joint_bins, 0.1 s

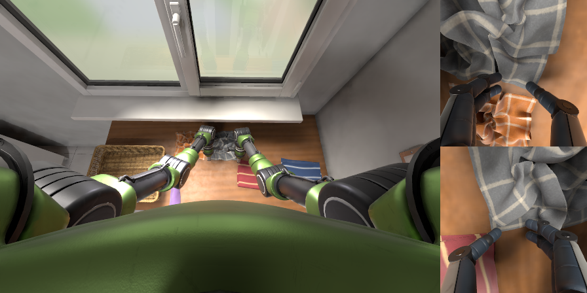R joints -15 11 51 8 -90 14, 434 -115 29, 18 0 -98, 98 -1 18, 40, tips 0 -29 145, 12 28 147, -12 28 147. L joints -21 17 42 10 -87 18, 447 69 29, 18 0 -98, -98 0 -18, 40, tips 0 29 146, 12 -28 147, -12 -27 147. Torso joints 824. Base. Head 0 69. Camera 90 0 1054, 36 0 -93, 0 -100 0

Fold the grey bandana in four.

128 128 127 128 128 128 81 128 128 128 128 128 128 128 128 128 128 128 128 128 128 128 81 128 128 128 128 128 128 128 128 128 128 128 128 128 128 128
